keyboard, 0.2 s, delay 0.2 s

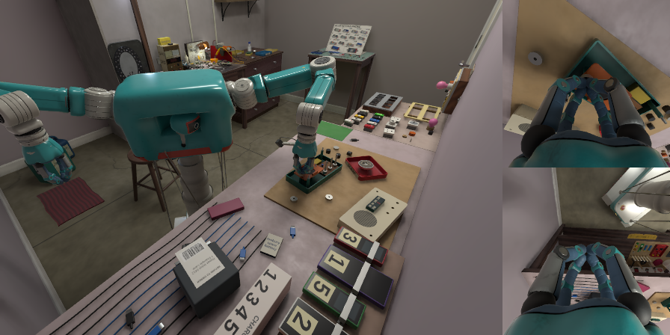R -562 421 521, 1 100 0, 99 -1 16, 5, tips 0 -9 124, 9 0 124, 0 9 123, -9 0 123. L 172 522 670, 0 100 -1, -58 1 81, 2, tips 0 8 122, 8 0 122, 0 -8 122, -8 0 122. Base. Camera 598, -1 60 80, 100 2 0

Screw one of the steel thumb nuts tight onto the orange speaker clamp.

R> x1 L> r3 e18 z10 thumb 0 0 1 ring -1 0 0
